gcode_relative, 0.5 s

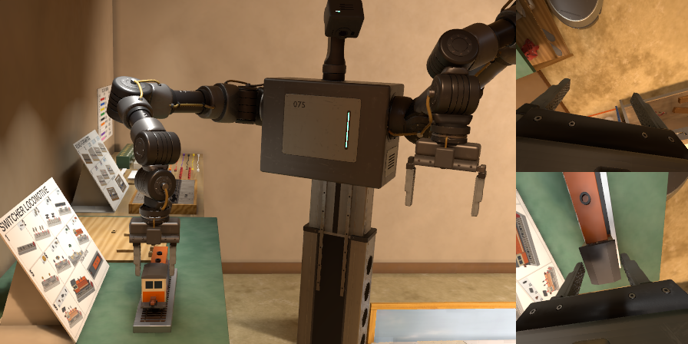R 544 -231 117, 0 0 -100, -55 84 0, 66. L 440 367 349, 0 0 -100, 0 100 0, 110. Base. Camera 1477 489 605, -88 -44 -21, -45 89 4

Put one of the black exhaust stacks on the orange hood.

T1 G91 G1 X-4.4 Y-3.1 Z27.8 A0.0 B0.0 C0.0 S28.9
